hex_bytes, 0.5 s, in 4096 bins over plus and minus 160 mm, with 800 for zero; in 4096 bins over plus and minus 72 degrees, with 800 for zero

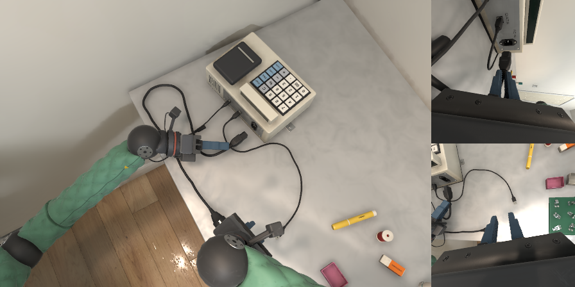R 82 835 66, 35 89 30, 65 0 -76, 24. L 17 953 301, 97 25 3, 24 -92 -30, 8. Camera 1005, 0 95 31, 100 0 0

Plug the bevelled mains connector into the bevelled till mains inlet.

800800800800800800C8D85D80186680080D7EEFFC
